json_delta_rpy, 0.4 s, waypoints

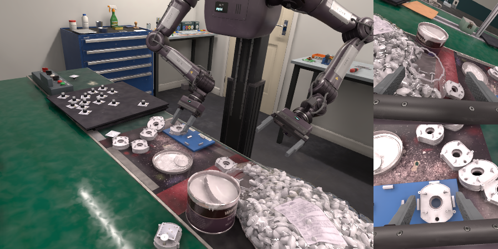R 358 -36 40, 63 -10 -77, -15 -99 0, 72. L 362 368 138, 91 -22 -35, -12 -95 29, 110. Base. Camera 1128 623 557, -70 -56 -45, -65 76 5

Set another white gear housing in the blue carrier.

{"right": {"position": {"x": 17.6, "y": -3.3, "z": 44.2}, "rotation": {"roll": -0.1, "pitch": -0.1, "yaw": 11.2}, "grip": 0.63}, "left": {"position": {"x": 0.3, "y": 0.5, "z": -0.3}}}
